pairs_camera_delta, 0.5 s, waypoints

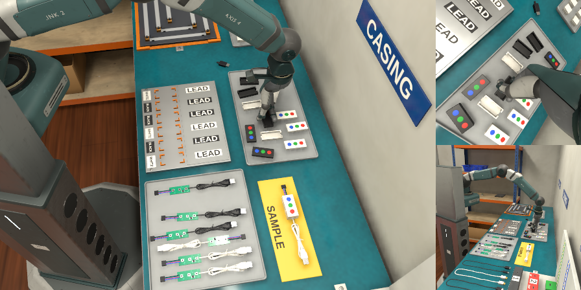R 145 -67 1046, 10 94 32, -12 -31 94, 0, tips 44 61 111, 20 42 63, 5 44 116. Base. Camera 846, -1 -57 -82

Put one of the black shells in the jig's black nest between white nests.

position x=+0 y=-7 z=-10 rotation rx=+0.2 ry=+0.1 rz=+0.2 thumb thumb_x=-5 thumb_y=+1 thumb_z=+0 index index_x=+0 index_y=+0 index_z=+1 middle middle_x=+0 middle_y=+0 middle_z=+0 | base forward=+0 left=+0 turn_left=+0.0
